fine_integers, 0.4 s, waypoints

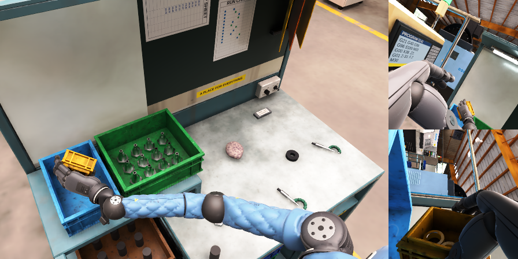R 783 -382 303, 52 -81 -29, 82 36 45, 96, tips 18 -10 122, 29 106 124, 6 98 126, -18 111 119. L 422 93 568, 10 -96 -28, -97 -2 -26, 96, tips 17 13 122, 29 -106 123, 6 -107 125, -18 -107 121. Camera 296 141 1151, 13 -68 -72, -98 -22 4
78347,-38155,30271,12731,13868,-3559,9568,1790,-1020,12226,2903,10568,12359,560,9828,12631,-1844,11140,11866,42182,9309,56843,13409,-15958,12905,9600,1685,1261,12197,2905,-10595,12350,560,-10686,12460,-1799,-10704,12098

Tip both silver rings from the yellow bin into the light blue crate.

78048,-36776,30471,10747,12666,-4921,8063,1289,1275,12525,3203,9069,12759,560,7995,12540,-1947,10361,12132,42254,9321,56882,13398,-15955,12921,9600,1683,1261,12197,2905,-10594,12350,560,-10686,12460,-1799,-10704,12098
